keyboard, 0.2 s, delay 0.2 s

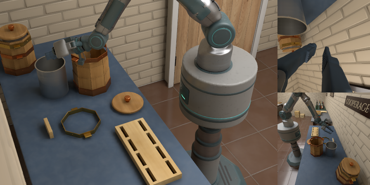R -399 946 1416, -91 40 8, -29 -49 -83, 23. Base. Camera 1247, 0 63 77, 100 1 0

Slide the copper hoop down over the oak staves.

> d14 f8 w4 k10 e11 j6
